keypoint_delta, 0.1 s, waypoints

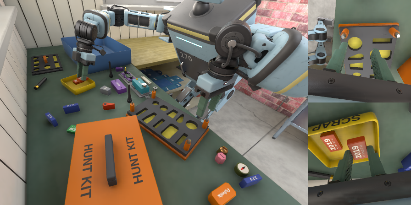R -327 357 623, -22 94 -27, 78 0 -63, 28. L 183 283 339, 1 100 0, -83 1 -56, 45. Base. Camera 419, 4 62 78, 100 -7 0

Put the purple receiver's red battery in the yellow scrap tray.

R499513498522500483478500518 L500499499499500501499501501 B500500500
